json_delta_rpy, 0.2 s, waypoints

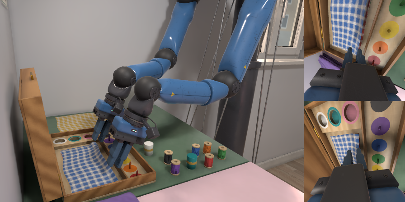R 622 80 58, 42 0 -91, -91 0 -42, 15. L 622 250 57, 42 0 -91, -91 0 -42, 15. Base. Camera 814 795 410, -46 -84 -29, -88 47 5

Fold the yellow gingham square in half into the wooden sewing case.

{"right": {"position": {"x": -19.5, "y": -15.0, "z": 33.1}, "rotation": {"roll": -0.1, "pitch": 3.3, "yaw": 0.1}}, "left": {"position": {"x": -20.5, "y": -14.7, "z": 33.0}, "rotation": {"roll": 0.0, "pitch": 3.7, "yaw": 0.0}}, "base": {"forward": 0.4, "left": 0.0, "turn_left": 0.0}}
